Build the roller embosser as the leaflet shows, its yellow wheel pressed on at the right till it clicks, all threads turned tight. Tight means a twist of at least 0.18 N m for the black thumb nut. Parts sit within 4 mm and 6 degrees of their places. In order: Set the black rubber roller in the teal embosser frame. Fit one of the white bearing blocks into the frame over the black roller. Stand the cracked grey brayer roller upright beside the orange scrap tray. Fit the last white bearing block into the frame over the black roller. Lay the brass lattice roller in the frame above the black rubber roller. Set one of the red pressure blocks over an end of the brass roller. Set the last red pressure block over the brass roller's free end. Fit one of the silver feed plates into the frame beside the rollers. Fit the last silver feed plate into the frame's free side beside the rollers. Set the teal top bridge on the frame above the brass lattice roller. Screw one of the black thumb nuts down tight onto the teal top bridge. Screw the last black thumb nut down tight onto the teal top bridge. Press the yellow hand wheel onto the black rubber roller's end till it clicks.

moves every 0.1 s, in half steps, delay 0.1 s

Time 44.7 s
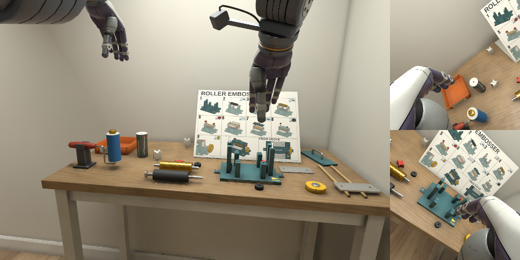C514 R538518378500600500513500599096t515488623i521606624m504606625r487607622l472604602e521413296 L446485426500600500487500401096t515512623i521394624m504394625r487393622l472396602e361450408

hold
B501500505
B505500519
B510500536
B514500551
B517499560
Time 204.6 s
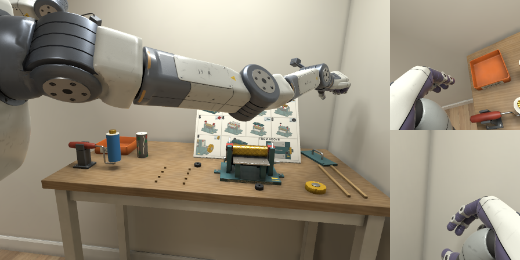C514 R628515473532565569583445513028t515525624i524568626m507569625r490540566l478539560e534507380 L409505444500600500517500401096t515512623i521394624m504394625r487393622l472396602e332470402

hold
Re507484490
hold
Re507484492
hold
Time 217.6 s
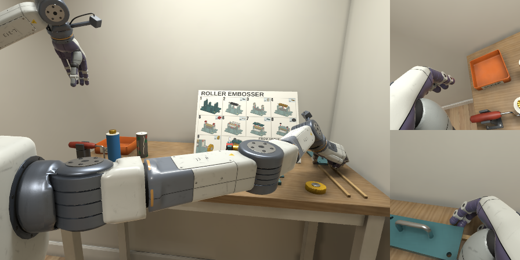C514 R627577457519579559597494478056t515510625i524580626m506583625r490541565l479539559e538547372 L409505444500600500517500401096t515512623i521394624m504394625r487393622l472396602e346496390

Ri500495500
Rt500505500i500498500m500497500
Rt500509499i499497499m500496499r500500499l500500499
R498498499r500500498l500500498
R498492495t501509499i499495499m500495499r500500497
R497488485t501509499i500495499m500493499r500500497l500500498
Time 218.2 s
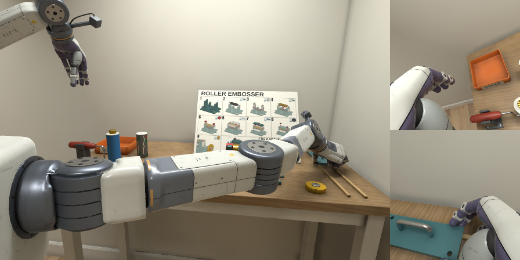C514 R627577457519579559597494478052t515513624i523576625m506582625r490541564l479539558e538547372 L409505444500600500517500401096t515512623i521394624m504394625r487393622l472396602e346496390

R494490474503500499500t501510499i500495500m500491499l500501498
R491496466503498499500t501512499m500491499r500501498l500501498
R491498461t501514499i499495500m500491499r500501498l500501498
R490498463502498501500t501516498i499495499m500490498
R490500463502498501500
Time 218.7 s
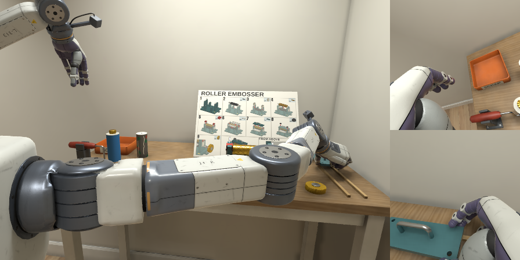C514 R625575449519578560597493478050t515513624i523574625m507581626r490542560l478541555e543545357 L409505444500600500517500401096t515512623i521394624m504394625r487393622l472396602e346496390

R491500459t501518498i500493499m499489498r500500498l501500499
R491498454502496501500
R493498451t501520497i499492499m500487497r500501498l500501498e506498438
R492500448502496501500t501521497m500487497
R492502443t502522496i499491498m500486497
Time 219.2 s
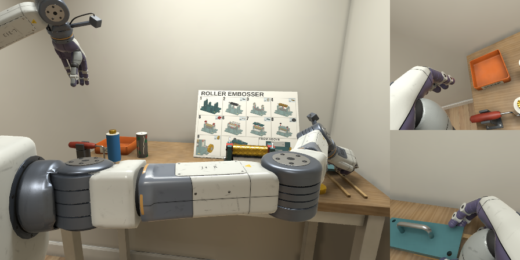C514 R623575438517577562598494480050t515513624i524574625m506581626r490542558l478541553e544544345 L409505444500600500517500401096t515512623i521394624m504394625r487393622l472396602e346496390

R494502440502496501500t502524496i499490498r499501499l500500499
R495500438
R495500438502496501500
R495502438
R494502440500496500500
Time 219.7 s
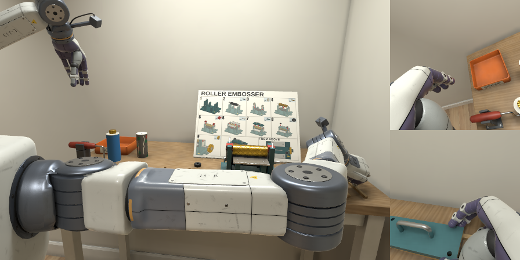C514 R621576421515576564598494483050t515513624i524574625m506581626r489543557l478541552e543542325 L409505444500600500517500401096t515512623i521394624m504394625r487393622l472396602e346496390

R494502444
R495502454502498501500
R495504463
R496506470
R496504478
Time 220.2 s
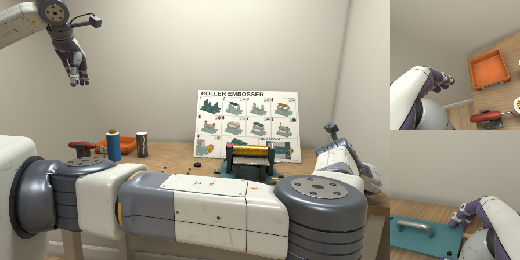C514 R620577410515575564599494485050t515513624i524574625m506581626r489543557l478541552e541541315 L409505444500600500517500401096t515512623i521394624m504394625r487393622l472396602e346496390

hold
hold
hold
Rt501519497i499492498m500489497r500500499l500500499
Rt500506500i500497500m500496500l500500499
Rt500499500i500501500m500501500r500500501l500500501
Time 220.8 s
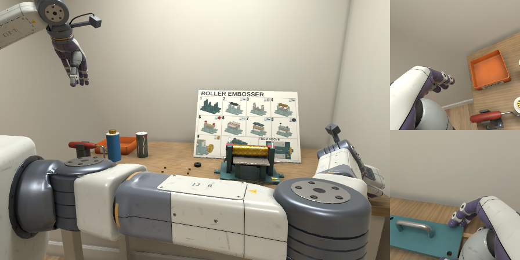C514 R619577408515575564599494485050t515513624i524574625m507581626r490543556l478541551e540541313 L409505444500600500517500401096t515512623i521394624m504394625r487393622l472396602e346496390

Rt500497500i500504500m500503500r500500501l500500501
R502502501500500500500t500496500i500506500m500505500
Rt500489500i499518500m500512500r500500502l501498502
Rt500493500i499519500m500507500r500498506l501499503
Ri499510499r500499504l501499505
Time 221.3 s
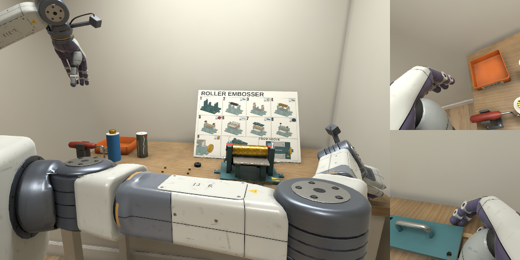C514 R619577408515575564599494485070t515504625i524587626m507591626r490543559l478540553e540541313 L409505444500600500517500401096t515512623i521394624m504394625r487393622l472396602e346496390

Ri500500499r500500503l501499504
Ri500497500m500499499r500500502l501499504
Rr500500502l500500502
Rr500500502l500500502
R500498500t500501500i500499500r500499501
Rr500499501
R500496500r500499501
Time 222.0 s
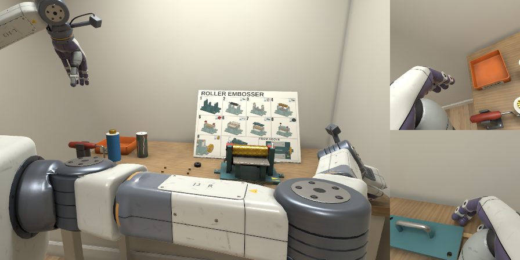C514 R619577408514575564599494485073t515503624i523590625m507590625r490541565l478539560e540541313 L409505444500600500517500401096t515512623i521394624m504394625r487393622l472396602e346496390

R500480504495500502500
R502462513487500502500
R504464527472498505500
R507478542456496510500
R507490554448496513500
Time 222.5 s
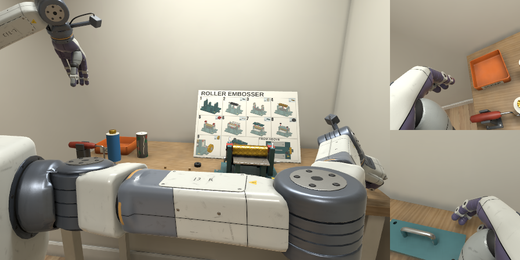C514 R620571411512584553599495486072t515503624i523590625m507591625r490540566l478539560e542537324 L409505444500600500517500401096t515512623i521394624m504394625r487393622l472396602e346496390

R506494556446498512500
R506494551447498510500
R508496545451498510500
R506508535461500509500
R501514528471500507500
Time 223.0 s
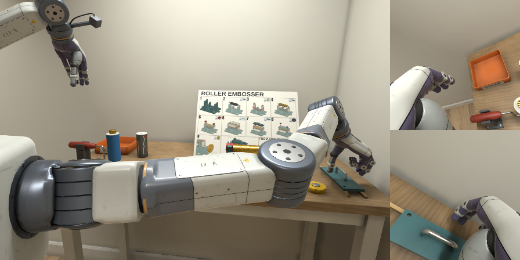C514 R621570423500599511600501491072t515503624i523590625m507591625r490540566l478539560e541545364 L409505444500600500517500401096t515512623i521394624m504394625r487393622l472396602e346496390

R499506515483500502500
R500498504492500498500
hold
hold
hold
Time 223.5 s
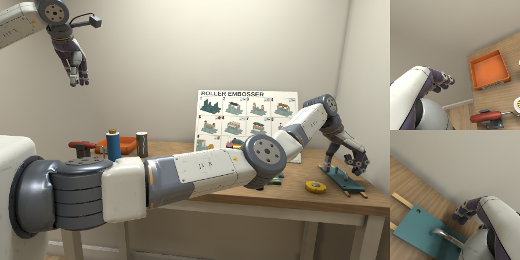C514 R621571425498600501600502491072t515503624i523590625m507591625r490540566l478539560e538545373 L409505444500600500517500401096t515512623i521394624m504394625r487393622l472396602e346496390

hold
hold
R501498498
hold
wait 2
R500514500499500497500
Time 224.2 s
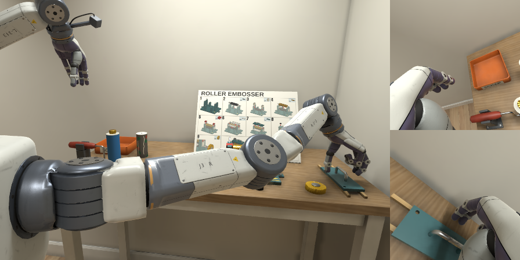C514 R621571425498600500600502491072t515503624i523590625m507591625r490540566l478539560e538545373 L409505444500600500517500401096t515512623i521394624m504394625r487393622l472396602e346496390

R499528502500500496500
R499532502
R499526502
R498516499500500500500
hold
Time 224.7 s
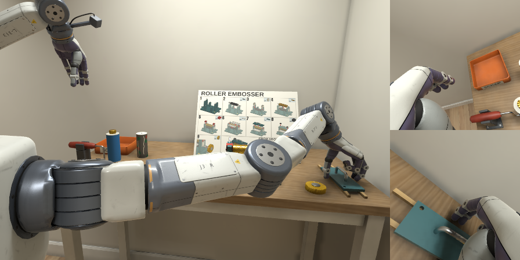C514 R621577425500600500600500490072t515503624i523590625m507591625r490540566l478539560e540547368 L409505444500600500517500401096t515512623i521394624m504394625r487393622l472396602e346496390

hold
hold
Rt500505500i500494500m500495500
hold
Ri500494500m500495500
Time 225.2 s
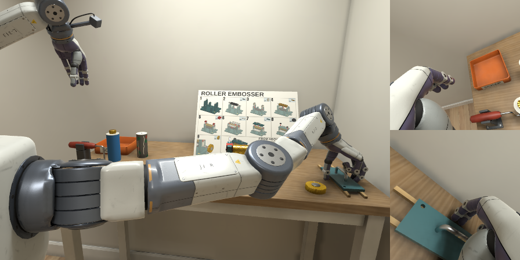C514 R621578425500600500600500490065t515507624i523585625m507587625r490540566l478539560e540547368 L409505444500600500517500401096t515512623i521394624m504394625r487393622l472396602e346496390

Rt500504500i500494500m500495500
Rt500504500i500495500m500495500
Rt500504500i500495500m500495500
Rt500504500i500501500m500495500
Rt500506500i500497500m499498500
Rt501522497i499489499m499491498r500500498l501500498
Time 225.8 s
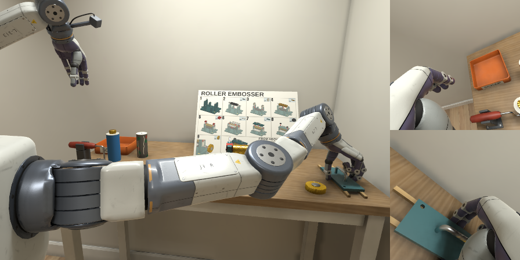C514 R621577425500600500600500490055t515511625i524581625m506581625r490540566l478539560e540547368 L409505444500600500517500401096t515512623i521394624m504394625r487393622l472396602e346496390

Rt503536492i499481497m499484496r500500497
Rt504540489i498480496m500481494r500500497l501500497
Rt504541488i498478495m500479494r500500497
Rr500500497l501500497
Rr500500497
Rr500501497l500500498
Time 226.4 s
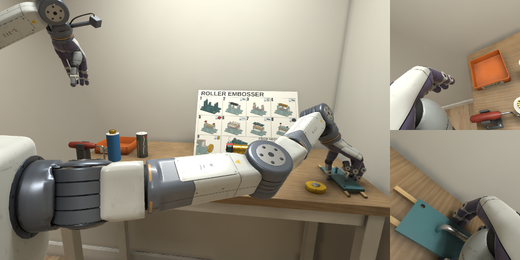C514 R621578425500600500600500490052t515513625i523580625m507580625r490540560l479539555e540547368 L409505444500600500517500401096t515512623i521394624m504394625r487393622l472396602e346496390

Ri498478496r500501497l500500498
R500494500e500490500 L500494500e500494500
R500482500r500501498l500501498e500478500 L500482500e500482500
R500468500e500466500 L500470500e500470500
R500456500e499460502 L498458499e500460500
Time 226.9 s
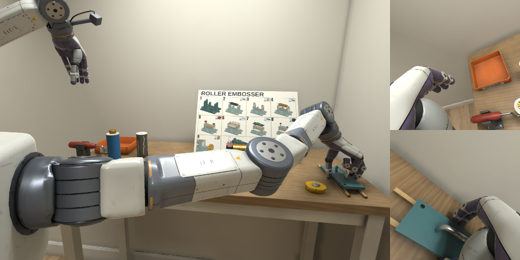C514 R621574425500600500600500490052t515513625i523580625m507580625r490542557l479540552e540543368 L409502444500600500517500401096t515512623i521394624m504394625r487393622l472396602e346493390

R500444500r500501499l500501499e497456505 L498450499e504454497
R500446500e497456505 L500448500e504454497
R498450499e498456504 L500452500e503456499
R500454500e500456500 L500454500e500456500
R500456500e500456500 L499458497e498456499
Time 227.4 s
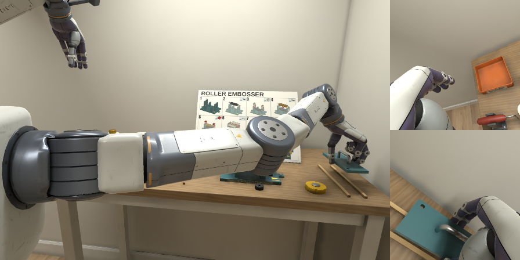C514 R621561425500600500600500490052t515513625i523580625m507580625r490542556l478541551e540532369 L409489444500600500517500401096t515512623i521394624m504394625r487393622l472396602e347481390

R498456499e500458500 L498458499e500458500
R498458499e500458500 L500460500e500460500
R500458500e499458502 L500460500e500460500
R500456500e499458502 L500458500e500458500
R498456499e500458500 L498458499e500458500
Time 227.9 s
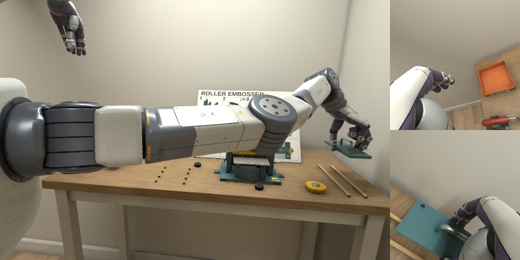C514 R621550425500600500600500490052t515513625i523580625m507580625r490542556l478541551e540521369 L409478444500600500517500401096t515512623i521394624m504394625r487393622l472396602e347470390

R498458499e500458500 L498460499e500458500
R500460500e500460500 L498462499e497462501
R500458500e499460502 L500460500e499460502
R500456500e499456502 L500458500e500456500
R498458499e501456498 L500460500e499458502
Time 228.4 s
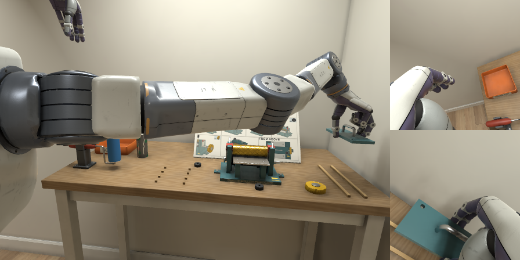C514 R621541425500600500600500490052t515513625i523580625m507580625r490542556l478541551e540512369 L409468444500600500517500401096t515512623i521394624m504394625r487393622l472396602e346461390

R498466499e503458495 L498468499e495464504
R498478499e502470496 L498480499e494476503
hold
R500498500
hold
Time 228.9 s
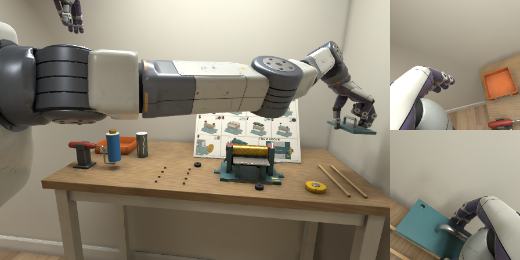C514 R621535425500600500600500490052t515513625i523580625m507580625r490542556l478541551e540504368 L409463444500600500517500401096t515512623i521394624m504394625r487393622l472396602e345454391

hold
hold
R478496502500488500500
R455500508500472500500 L500500500
R431502510498456499500
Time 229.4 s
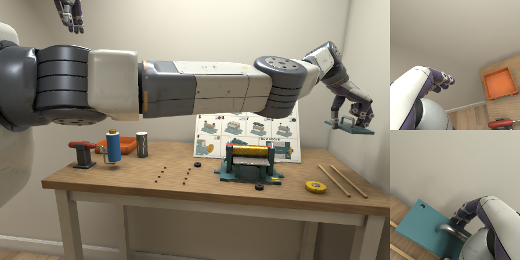C514 R617535426501600500600499499052t515513625i523580625m507580625r490542556l478541551e542502360 L409463444500600500517500401096t515512623i521394624m504394625r487393622l472396602e346454391

R413504514500448500500
R404506514499444502500
R401510515499442502500
R403510516499440502500
R405508517499440502500
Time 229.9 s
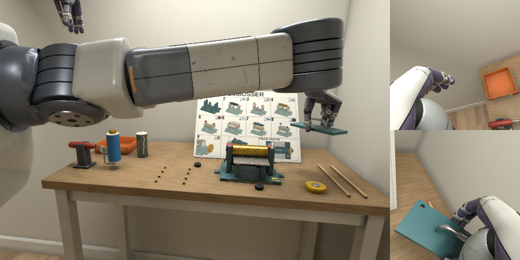C514 R594538430502600499588499547052t515513625i523580625m507580625r490542556l478541551e544491340 L409463444500600500517500401096t515512623i521394624m504394625r487393622l472396602e346454391

R405506517499440502500
R406504515499442502500
R407504516501444503500
R412508516501446503500e500506484
R415508515500448500500e500510487
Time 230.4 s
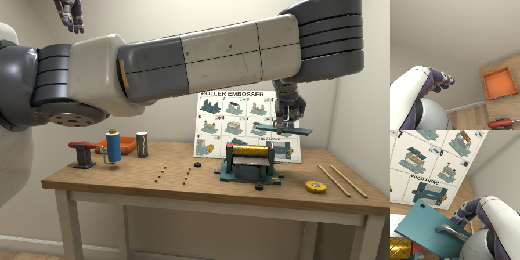C514 R570540434502600499554500584052t515513625i523580625m507580625r490542556l478541551e543489332 L409463444500600500517500401096t515512623i521394624m504394625r487393622l472396602e346454391

R420508514500450500500
R425508512500454500500
R433512511500458500500
R449518511500468500500
R467522507499480502500
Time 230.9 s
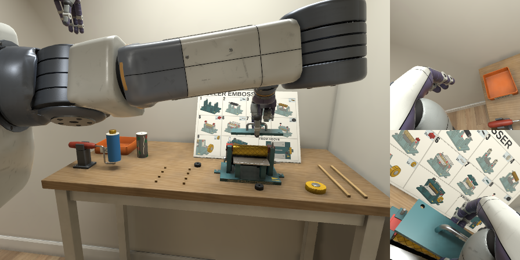C514 R552543437503600500518500598052t515513625i523580625m507580625r490542556l478541551e543490331 L409463444500600500517500401096t515512623i521394624m504394625r487393622l472396602e346454391

R483516502499490502500t502540488i499478496l500501500
hold
hold
hold
R501506498502502501500
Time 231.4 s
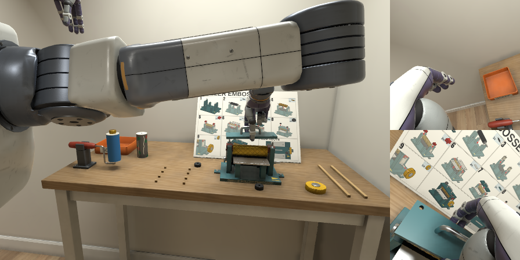C514 R549546438502600500513500599052t513513624i524579625m507580625r490543556l478542551e543491332 L409463444500600500517500401096t515512623i521394624m504394625r487393622l472396602e346454391

R503514499501504503500
R503512499t505541488r499501500
R502504501500502500500
R500500500
R497500501
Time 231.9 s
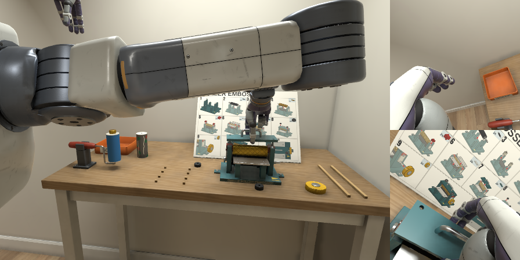C514 R550548438501600500516500599052t513513624i525579625m507580625r490543556l478542551e543491332 L409463444500600500517500401096t515512623i521394624m504394625r487393622l472396602e346454391

hold
R498498499t506541488
R499498497
hold
R501500498
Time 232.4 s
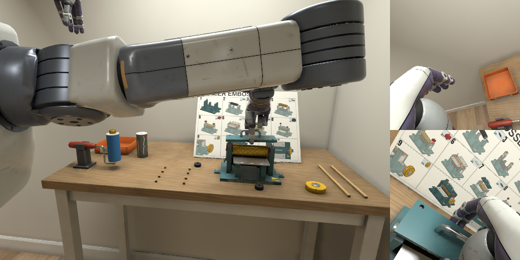C514 R550548437501600500515500599052t515513625i524579625m507579625r489543556l478542551e543490332 L409463444500600500517500401096t515512623i521394624m504394625r487393622l472396602e346454391

R502500501
R502502501
R499502502
R498502499500498500500
R500500500
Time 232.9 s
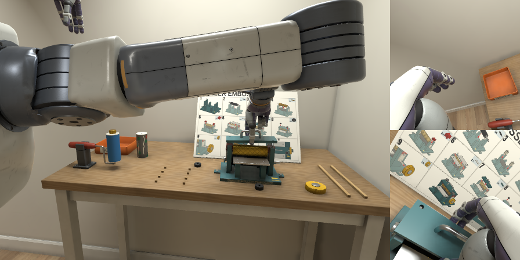C514 R550549438501600500515500599052t515513625i525579625m507579625r489543556l478542551e543491332 L409463444500600500517500401096t515512623i521394624m504394625r487393622l472396602e346454391

R500500500499502502500
R498500499
hold
R501502498502500501500
R501504498501500503500
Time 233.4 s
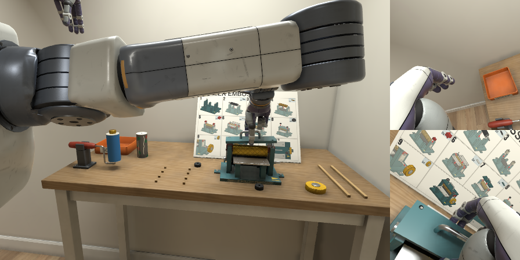C514 R550550438500600500516500599052t515513625i525579625m507579625r489543556l478542551e543491332 L409463444500600500517500401096t515512623i521394624m504394625r487393622l472396602e346454391

R501504498501500503500
R500502500
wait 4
R498500499
hold
hold
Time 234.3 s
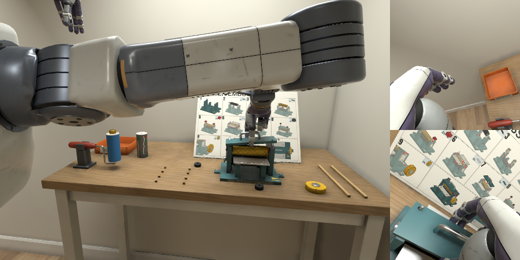C514 R550550438499600500515500599052t515513625i525579625m507580625r489543556l478542551e543491332 L409463444500600500517500401096t515512623i521394624m504394625r487393622l472396602e346454391

hold
R500490500502500505500
R500482500502500508500
R503476499502500513500
R503476499501500514500
R503482499
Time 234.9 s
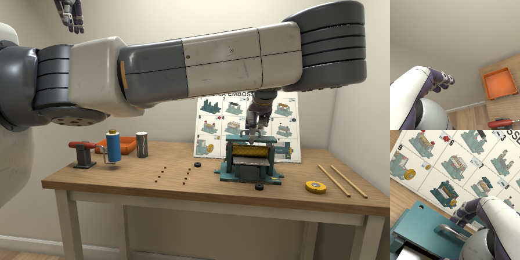C514 R550548438494600501515500599052t515513625i524579625m507579625r489543556l478542551e543491331 L409463444500600500517500401096t515512623i521394624m504394625r487393622l472396602e346454391

hold
hold
hold
R498502499499498493500
R497506501498496487500
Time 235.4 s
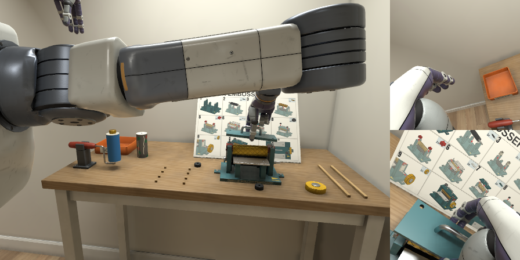C514 R550546437492600501515500599052t515513625i524579625m507579625r489543556l478542551e543491331 L409463444500600500517500401096t515512623i521394624m504394625r487393622l472396602e346454391

R496510503499496486500
R496510503499498488500
R498506499499500493500
R501502498
R502500501
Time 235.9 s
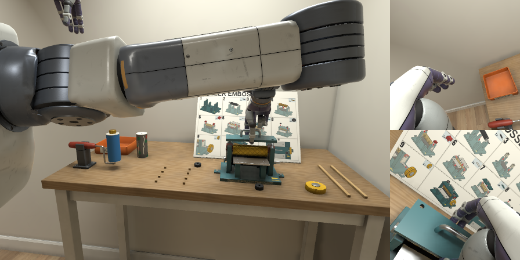C514 R550548438500600500513500599052t516513625i524579625m507579625r489543556l478542551e543491332 L409463444500600500517500401096t515512623i521394624m504394625r487393622l472396602e346454391

R499500502
R497500501
R496498498
R497498496t505541488i497478495m499481495
R499498497
